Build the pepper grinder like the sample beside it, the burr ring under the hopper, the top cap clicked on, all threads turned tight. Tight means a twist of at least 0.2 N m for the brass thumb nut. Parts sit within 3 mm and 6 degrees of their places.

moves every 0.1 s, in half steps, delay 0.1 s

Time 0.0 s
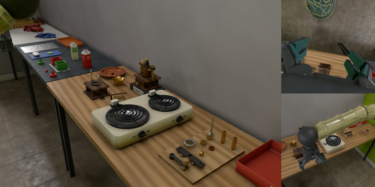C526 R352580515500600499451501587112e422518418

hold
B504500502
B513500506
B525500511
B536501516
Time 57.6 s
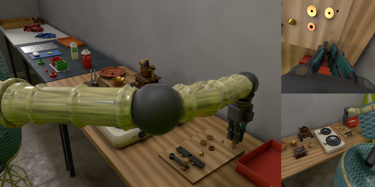C526 R593647450500600500583500556011e511570364

R431428562
R416440573
R408452580
R407458581
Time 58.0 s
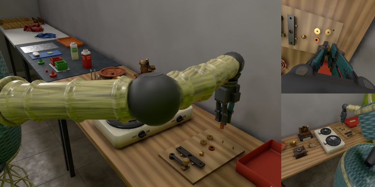C526 R579635462501600500583500556011e510563365

R406464583e504484524
R404466584
R404470584
R404470584
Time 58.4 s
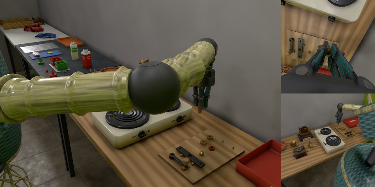C526 R557626482501600500583500556011e511559371

R403474583
R402474585
R402476585
R403476586e504480561
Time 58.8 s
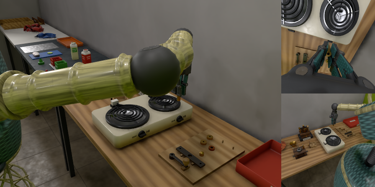C526 R539622497501600499583500556011e512552382

R404478584
R403482583
R403482583
R402482585
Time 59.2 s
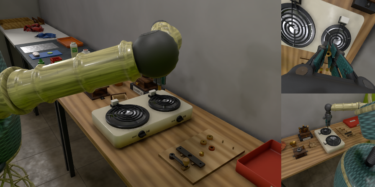C526 R518618515500600499583500556011e512547398

R404482584
R404484584502498501500e490484585
R403488583
R403490583
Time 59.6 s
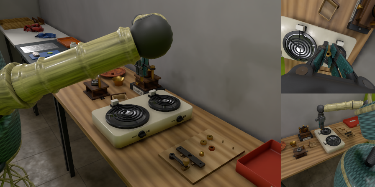C526 R495614535500600500582500557011e509542417

R403488583
R403488583
R403490583
R403494583
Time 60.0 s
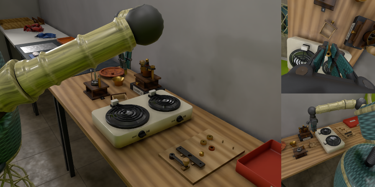C526 R476612551500600500582500557011e503538438

R403496583
R403498583502500501500e460500596
R403500583
R404504582
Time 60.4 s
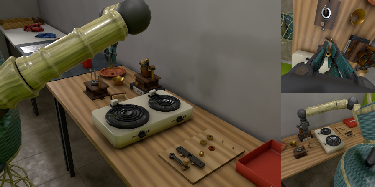C526 R453612571500600499582500557011e493537459

R404508582
R404514582
R413522574
R429530561
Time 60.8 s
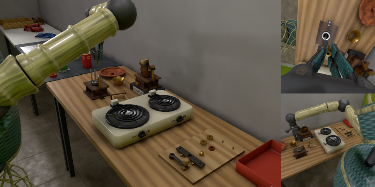C526 R435614586500600499582501557011e481538480

R454534540
R475534524
R491522508
R499506502
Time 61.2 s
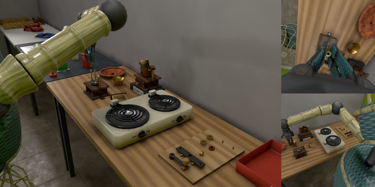C526 R426621594500600500582500557011e476542487

hold
hold
hold
hold
hold
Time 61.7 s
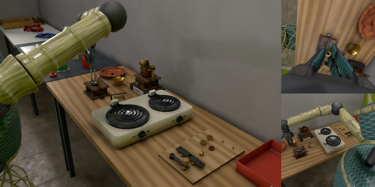C526 R426621594500600500582500557011e476542487

hold
hold
R501500498
hold
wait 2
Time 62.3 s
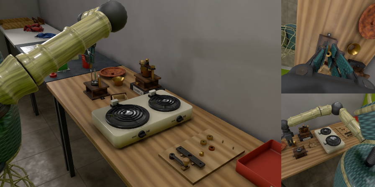C526 R426621594500600500582500557011e476542487

R498500499
R500502497502500501500
R501504498503500503500
R501504498505500504500
R501506498505500504500
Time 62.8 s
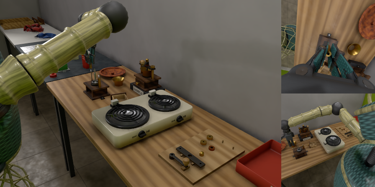C526 R426622594498600503582500557011e478542486

R500508497
R498510499
R500510500
R500510500
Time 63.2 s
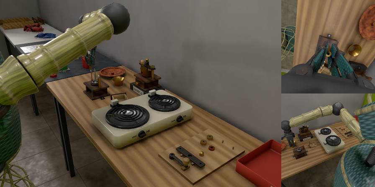C526 R426624594497600503582500557011e479544485

R500510500
R498510499
R498510499
R498510499
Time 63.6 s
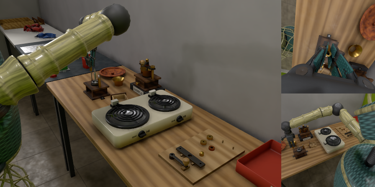C526 R426626594497600504582500557011e479545485

R500510500
R500498500500500500500
hold
hold
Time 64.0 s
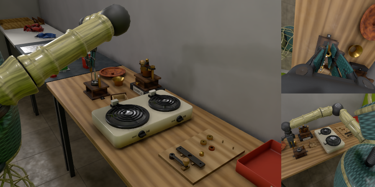C526 R426627594497600504582500557011e479545485

R498500499
hold
hold
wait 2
R501500498
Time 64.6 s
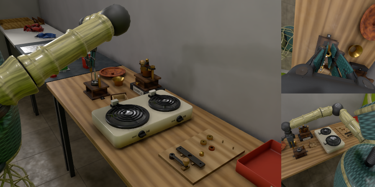C526 R426627594497600504582500557011e479545485

R501502498
R500502500
R498502499
hold
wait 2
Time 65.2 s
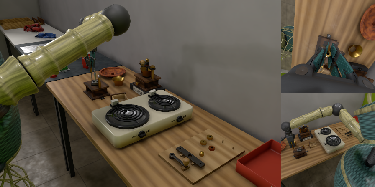C526 R426627594497600504582500557011e479545485

R499502502
R500502503
hold
R500502500
hold
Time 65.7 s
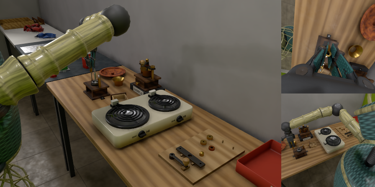C526 R426627594497600503582500557011e479545486

hold
R498498499
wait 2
R498500499
R498502496
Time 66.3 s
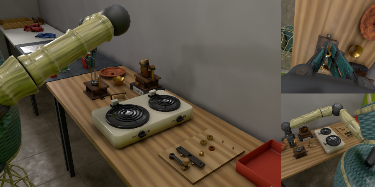C526 R426627594497600504582500557011e479545485

R498504496
R498504499
R499502502
R497500503
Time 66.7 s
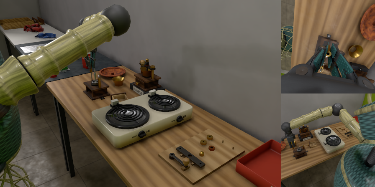C526 R426628594497600504582500557011e479545486

R499500502
R500502500
R501502498
R503502497
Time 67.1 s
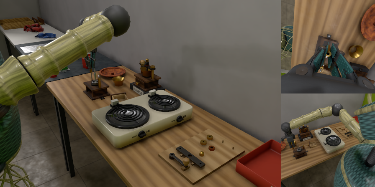C526 R426628594497600504582500557011e479546486

R501502498
R498502499
R496504499
R496504499
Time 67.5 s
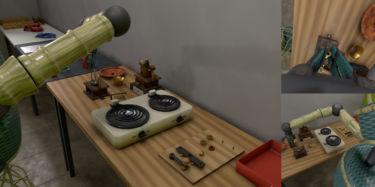C526 R426629594497600504582500557011e479546486

hold
R497502500
R500502500
R502500501
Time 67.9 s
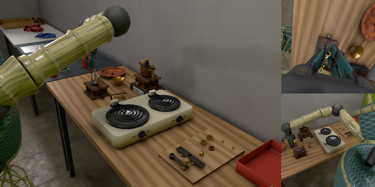C526 R426630594497600504582500557011e479546486

R502500501
R498502499
hold
hold
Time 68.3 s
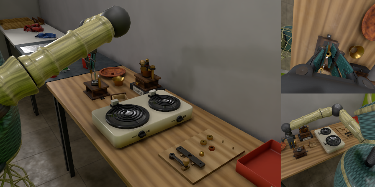C526 R426630594497600504582500557011e479546486

R500516500
R500532500
R500542500
R498542499
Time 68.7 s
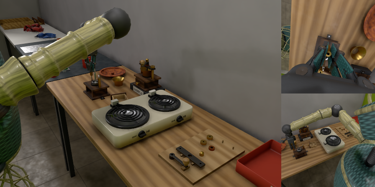C526 R426636594497600503582500557011e479549487

R498534499
R498524499
R498520499
R498516499
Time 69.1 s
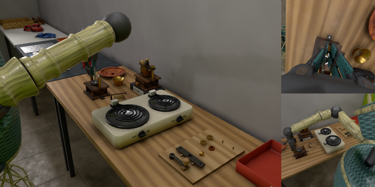C526 R426642594497600504582500557011e480552488

hold
hold
hold
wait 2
R500500500500500500523
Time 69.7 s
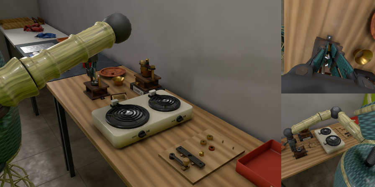C526 R426643594497600504582500557011e480553488

hold
hold
hold
hold
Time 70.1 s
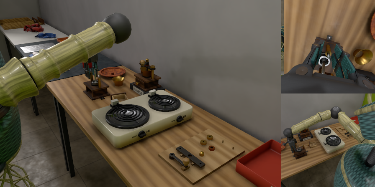C526 R426643594497600504582500557034e480553488

hold
R501476498500500500540
R504450501500500500540
R515426510498500499540
R530420520498500499540
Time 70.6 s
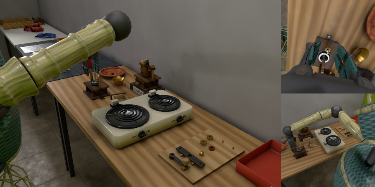C526 R428634594498600503582500557076e479549487

R558444540498500499527
R582482555
R592520561497500497500
R591548559
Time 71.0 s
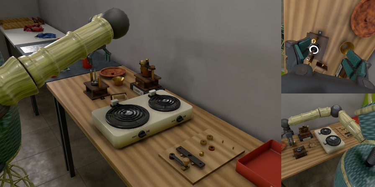C526 R446629607498600501582501557103e477551490

R582566555498500496500
R576574550
R561576540500500497500
R547574528
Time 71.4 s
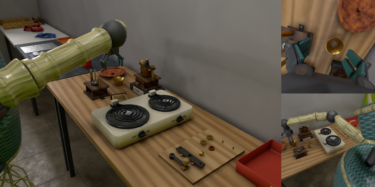C526 R459643616499600500582501557103e473564498

R526560516
R511544509
R503526503
hold
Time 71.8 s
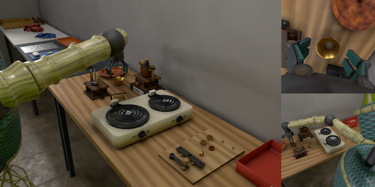C526 R463652618499600500582500557103e472571500

hold
hold
hold
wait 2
R504514495
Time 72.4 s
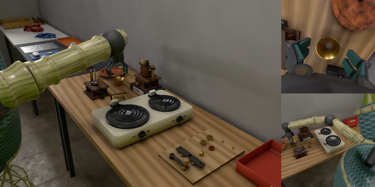C526 R463653618500600500582500557103e472571500

R508530494
R507536495
R504532498
R500526500
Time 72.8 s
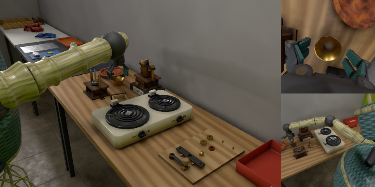C526 R464658617500600500582500557103e473575500

R500518500
R500508500
hold
hold
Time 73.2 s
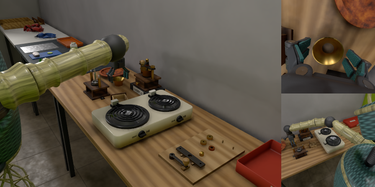C526 R464662617500600500582500557103e473576500

hold
hold
R500500500500500500477
hold
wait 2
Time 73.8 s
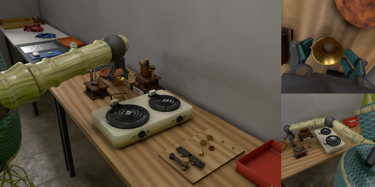C526 R464662617500600500582500557084e473576500

hold
hold
R498474499
R495446496
R486416486
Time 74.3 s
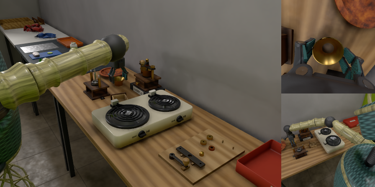C526 R464659617500600500582500557084e474573499

R475402471
R462396458
R451398446
R444404439
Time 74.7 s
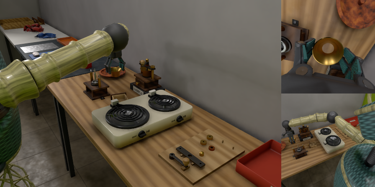C526 R458638610500600501582499557084e478557491

R441410433
R434416430
R432426426
R433446427e509444458
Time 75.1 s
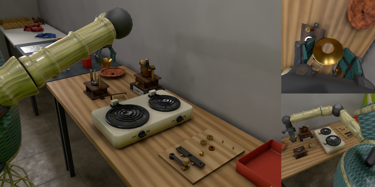C526 R445620595501600501582499557084e482543480

R440470435e508458465
R459502456e507484482
R478524477e506502492
R492524491
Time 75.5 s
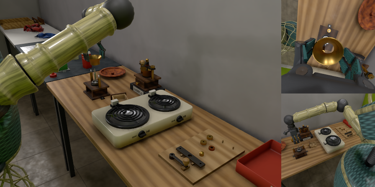C526 R434616583501600501582499557084e484537476

hold
hold
hold
hold
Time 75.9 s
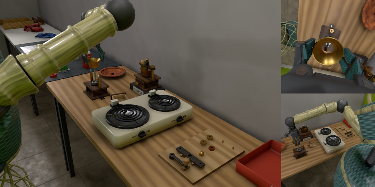C526 R434618583500600500582500557084e484538476

hold
hold
R500518500
R500540500
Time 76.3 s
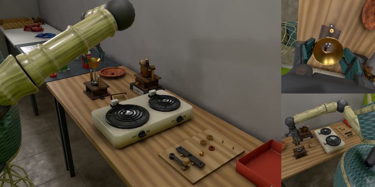C526 R434618583500600500582500557084e484539476

R502556501
R502558501
R500558500
R500556500
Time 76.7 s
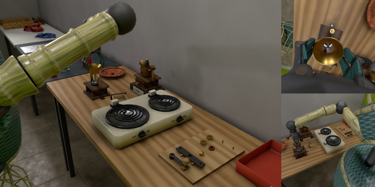C526 R434630583500600500582500557084e485544478

R497548500
R498536499
R500516500
hold
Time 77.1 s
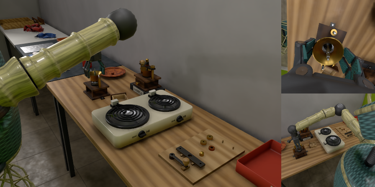C526 R434640583500600500582500557084e485548479

hold
R498500499
R498502499
R500504500
